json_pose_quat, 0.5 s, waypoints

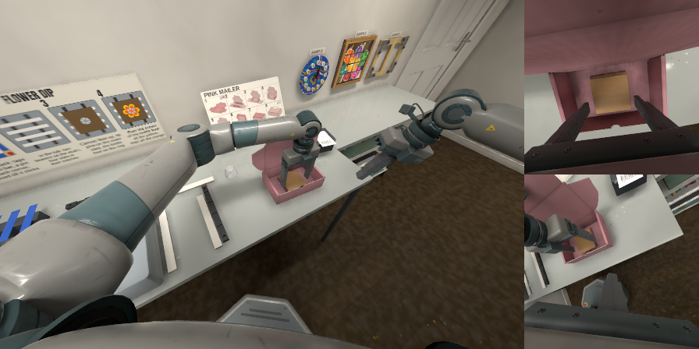R 547 -273 987, 9 34 -94, 3 -94 -34, 0. L 618 -78 854, -1 0 -100, 51 -86 -1, 104. Base. Camera 135 6 1413, 66 7 -75, 11 -99 0
{"right": {"position": [0.547, -0.273, 0.987], "rotation": [0.172, -0.984, -0.010, -0.045], "gripper": 0.000}, "left": {"position": [0.618, -0.078, 0.854], "rotation": [0.003, -0.964, -0.266, 0.003], "gripper": 0.104}, "base": [0.000, 0.000, 0.000]}

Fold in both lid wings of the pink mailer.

{"right": {"position": [0.546, -0.273, 0.988], "rotation": [0.172, -0.984, -0.010, -0.046]}, "left": {"position": [0.590, -0.011, 0.954], "rotation": [0.002, -0.996, -0.088, 0.001]}}
